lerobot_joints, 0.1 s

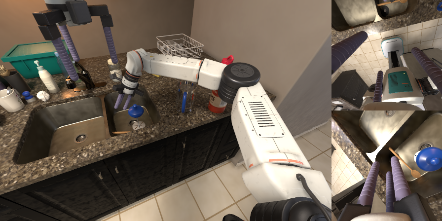R joints 101 30 80 75 99 81 -74, 713 -32 1004, 2 49 -87, 100 0 2, 34. L joints 156 7 47 74 16 -115 79, 545 15 1303, 0 0 -100, 0 -100 0, 116. Torso joints 703. Camera 133 -33 1467, 68 -29 -68, -39 -92 0
{"right_j1.pos": 101.3, "right_j2.pos": 30.0, "right_j3.pos": 80.4, "right_j4.pos": 75.1, "right_j5.pos": 98.7, "right_j6.pos": 80.6, "right_j7.pos": -73.6, "right_grip.pos": 29, "left_j1.pos": 156.3, "left_j2.pos": 6.8, "left_j3.pos": 46.5, "left_j4.pos": 73.6, "left_j5.pos": 16.4, "left_j6.pos": -115.0, "left_j7.pos": 79.3, "left_grip.pos": 100, "t1.pos": 703.4}

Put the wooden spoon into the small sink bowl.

{"done": true}
